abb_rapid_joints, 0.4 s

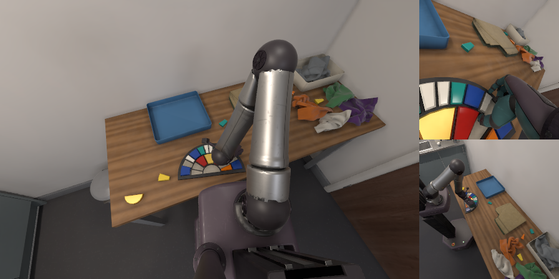R joints 6 55 27 139 58 -61 -5, 355 22 25, 0 0 -100, 74 -67 0, 36, tips 15 11 125, 15 82 125, 6 44 74, -10 40 66, -22 39 59. Torso joints 755. Base. Camera 8 149 803, 49 -4 -87, -7 -100 0
MoveAbsJ [6.0,54.8,27.2,138.8,57.8,-60.9,-4.8], vmax, fine, tool0;
g_MoveTo 36.2;
Set_thumb [15.4,11.5,124.7];
Set_index [15.2,81.7,125.2];
Set_middle [6.1,43.5,74.2];
Set_ring [-9.8,40.4,66.1];
Set_little [-21.7,39.2,59.3];
Set_torso [755.0];
Set_base [0.0,0.0,0.0];

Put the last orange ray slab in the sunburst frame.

MoveAbsJ [7.1,47.1,29.8,141.1,63.3,-57.6,-9.2], vmax, fine, tool0;
g_MoveTo 35.9;
Set_thumb [15.5,11.6,124.7];
Set_index [15.4,82.1,125.2];
Set_middle [6.1,43.5,74.3];
Set_ring [-9.8,40.4,65.6];
Set_little [-20.8,38.6,59.6];
